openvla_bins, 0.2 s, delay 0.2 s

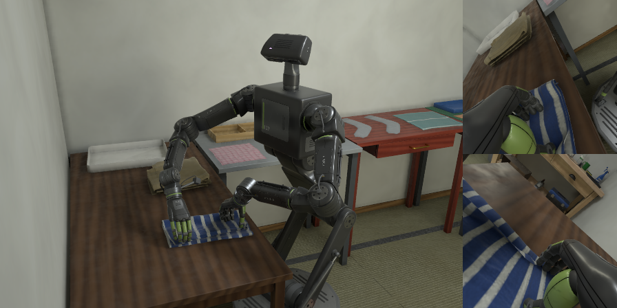R -176 302 1630, 2 94 34, 38 31 -87, 55, tips 15 11 124, 21 82 125, 4 79 125, -13 80 122, -28 82 109. L 18 267 1713, 1 92 38, 52 32 -79, 56, tips 15 -13 124, 21 -82 125, 4 -85 125, -13 -80 121, -27 -82 109. Base. Camera 899, -1 -93 -37

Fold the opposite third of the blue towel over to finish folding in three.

128 128 128 128 128 128 65 129 137 126 128 123 127 128 126 128 128 127 128 128 127 128 128 128 128 128 128 128 68 127 132 130 128 129 128 128 130 128 128 133 128 128 133 128 128 128 128
